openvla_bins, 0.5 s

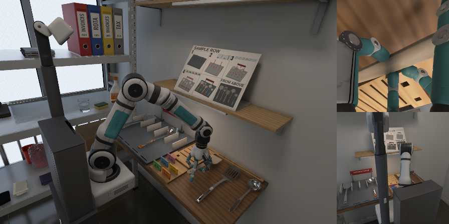R 163 315 1031, -6 91 41, -71 -33 62, 25, tips 0 -22 132, 95 -30 143, 12 17 132, -11 16 132, -89 -29 145. Base. Camera 748, 6 -91 -41

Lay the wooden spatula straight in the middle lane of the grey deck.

81 80 160 128 128 128 16 128 128 128 128 128 128 128 128 128 128 128 128 128 128 128 128 128 128
